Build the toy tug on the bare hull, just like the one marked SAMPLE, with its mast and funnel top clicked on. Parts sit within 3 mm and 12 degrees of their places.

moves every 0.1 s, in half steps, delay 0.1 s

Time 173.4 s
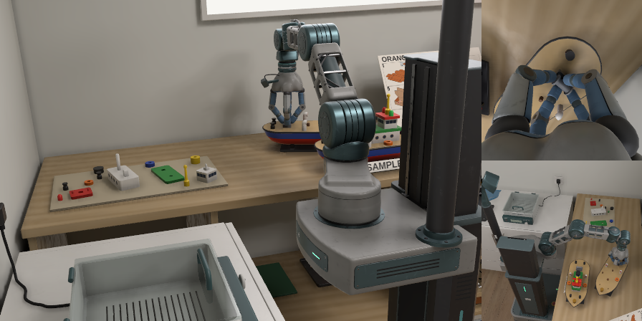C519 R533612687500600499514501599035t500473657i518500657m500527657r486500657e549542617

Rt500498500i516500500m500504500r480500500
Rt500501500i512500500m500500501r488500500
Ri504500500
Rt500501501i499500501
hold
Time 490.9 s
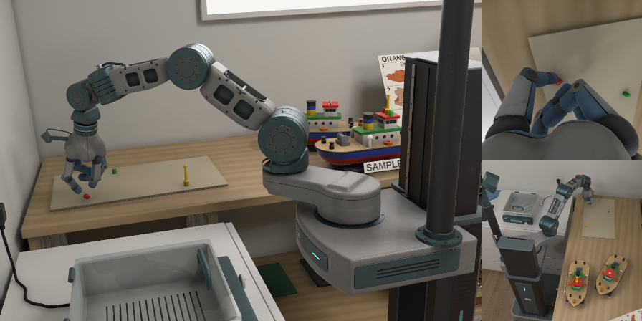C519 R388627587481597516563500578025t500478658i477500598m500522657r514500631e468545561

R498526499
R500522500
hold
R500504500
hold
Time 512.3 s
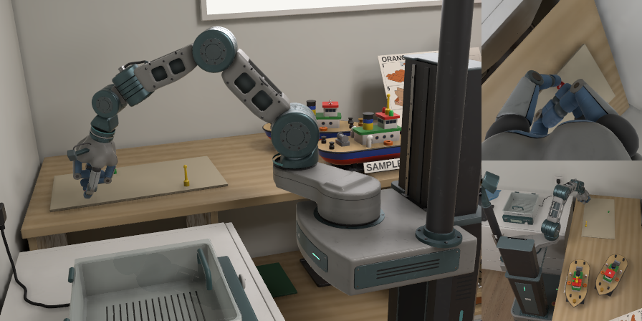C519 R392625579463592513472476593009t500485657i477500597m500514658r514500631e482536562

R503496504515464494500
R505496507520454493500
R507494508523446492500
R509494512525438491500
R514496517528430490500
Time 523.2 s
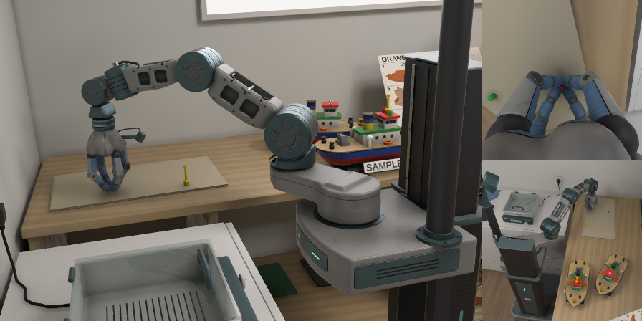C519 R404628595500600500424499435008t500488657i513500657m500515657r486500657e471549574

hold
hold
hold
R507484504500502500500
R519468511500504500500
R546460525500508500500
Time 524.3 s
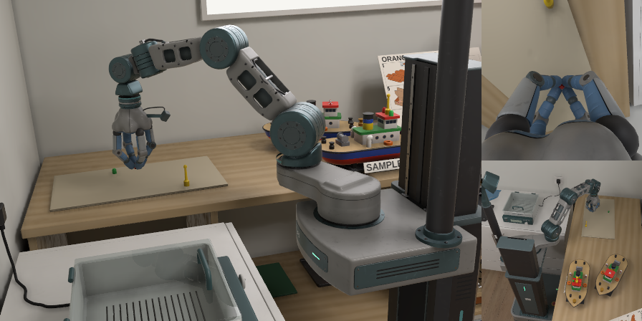C519 R426615608499600500414499450008t500488657i513500657m500515657r486500657e494533579

R610466561499532497500
R612468562498534499500
R610470561498536499500
R609472560499536497500
R609472563501534498500
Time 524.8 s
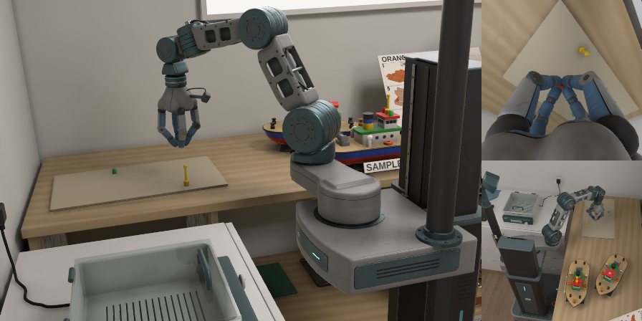C519 R453607622499600500403499475008t500488657i513500657m500515657r486500657e512527583

R612474562500532500500
R612474562498532499500
R612474562499532497500
R609476563501532498500
R610478561500532500500
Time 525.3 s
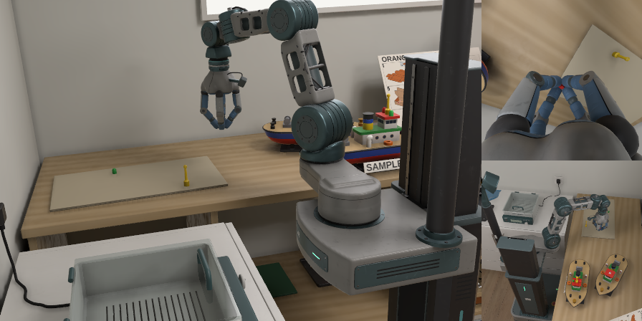C519 R483600639499600500400499506008t500488657i513500657m500514657r486500657e530523585

R612480562500532500500e550502521
R612480562499532497500
R612480562499530497500
R609482563500530500500
R612484562500530500500
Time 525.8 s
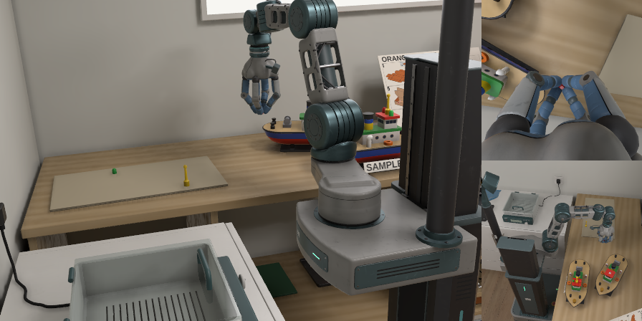C519 R516593657500600499407500537008t500488657i513500657m500514657r486500657e544524592

R614484563501530498500
R612486562501530498500
R610490561500532500500
R612494562500536500500
R609496563501536498500e548540558
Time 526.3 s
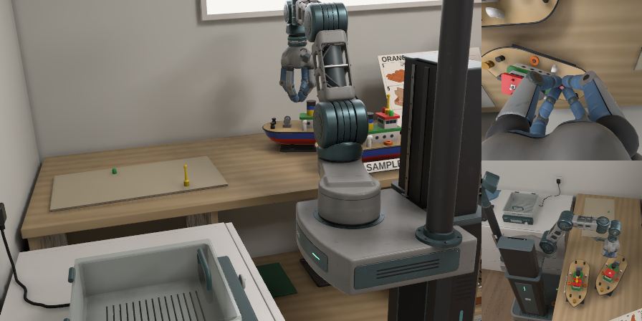C519 R547590674500600499422500563008t500488657i513500657m500514657r486500657e554530605

R597502556503528499500e547544556
R581506547502520501500e539546549
R555512533502512501500e528536536
R532516520e517520519
R514512508501502498500
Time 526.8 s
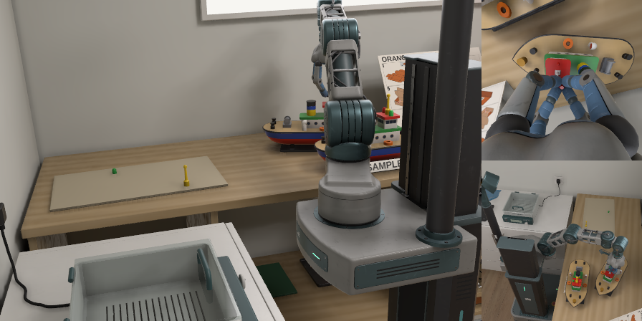C519 R568591686499600500436500577008t500488657i513500657m500514657r486500657e563541616

hold
Rt500506497i490501495r512501494
hold
hold
R497500501
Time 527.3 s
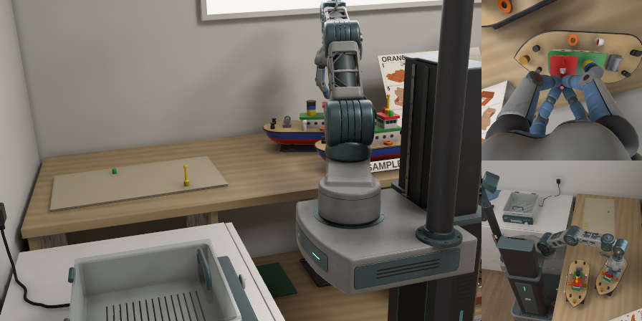C519 R569592687500600500437500578008t500487657i513500657m500514657r486500657e564541616

R497502501
R497506501
R500508500
R500508500
R500508500
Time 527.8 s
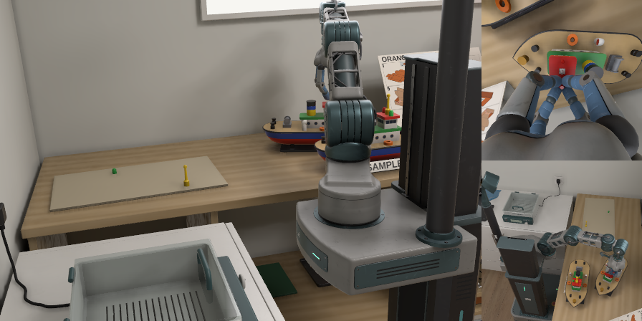C519 R569593687500600500437500578008t500487657i513500657m500514657r486500657e564541616

R500508500
R500508500
hold
hold
R500502500t500504498i492501496m500492496r509500496
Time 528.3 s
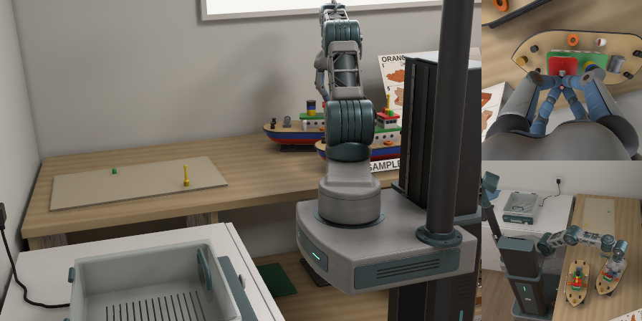C519 R569595687500600500437500578008t500487657i513500657m500514657r486500657e564540616

Rt500501500i497500499m500497499r503500499
Rt500499500i501500500m500501500r499500500
Rt500497500i503500500m500503500r497500500
Rt500495500i505500500m500505500r495500500
Rt500496500
Rm500502500
Rt500497500i504500500
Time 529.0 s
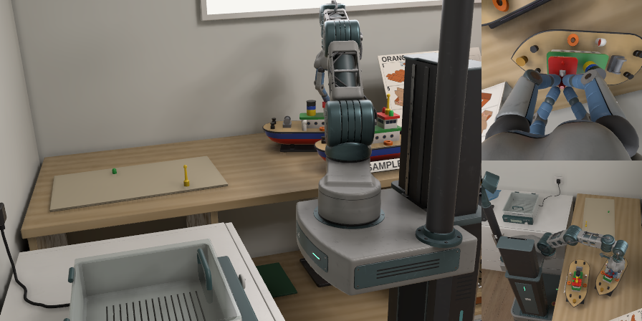C519 R569595687500600500437500578017t500483657i517500657m500519657r481500657e564540616

Rm500499500
Ri503500500
Ri503500501
Ri502500501
hold
R500498500
R500488500i501500501
R496476498502498501500
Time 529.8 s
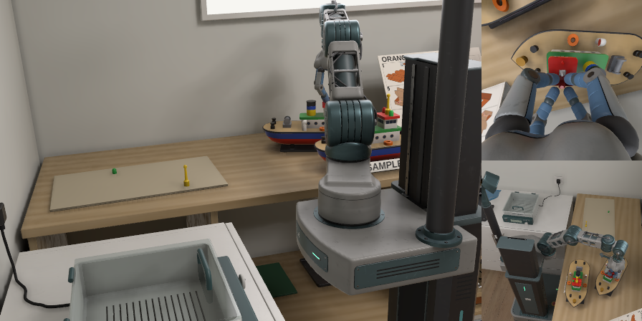C519 R569595687500600500437500578019t500481657i520500657m500519657r481500657e564540616

R479464493500496500500m500501500
R457460487500492500500t500499501r499500500
R424468476502476501500
R395480467502462501500m500501501
R379490463504454502500e441474465
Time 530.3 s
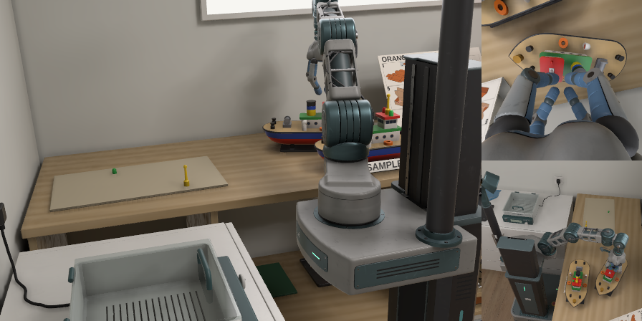C519 R560587685499600501430499572021t500480657i521500658m500519657r480500657e559537613

R376498464503452504500e451494477
R380506461503454504500e463510484
R383512460504458505500
R380512461505462503500
R377514462505466503500
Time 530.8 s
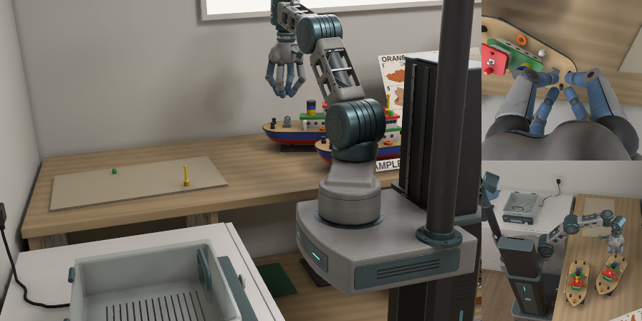C519 R527587675495600504407494537022t500480658i521500658m500520658r480500657e547536607

R376516464504468505500
R379520463504472505500
R381520464504472505500
R379522463505472503500
R381524464505472503500
